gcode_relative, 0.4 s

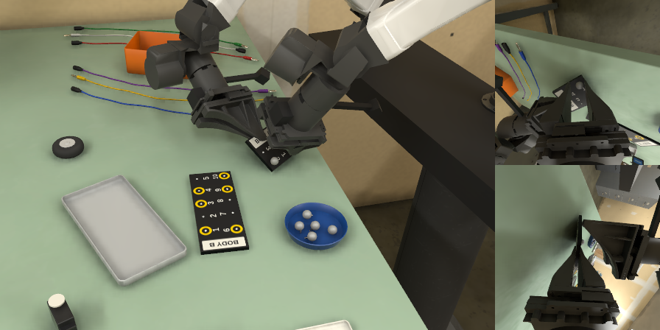R 447 -68 34, -16 86 -49, -25 45 86, 5. L 397 -37 26, 26 -45 -86, 3 89 -45, 26. Camera 776 644 563, -32 -73 -60, -93 38 3

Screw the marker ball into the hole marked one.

T1 G91 G1 X0.0 Y0.0 Z0.0 A0.0 B0.0 C0.0 S0.0
T2 G91 G1 X-2.6 Y1.8 Z-3.7 A-3.3 B23.4 C40.2 S25.9
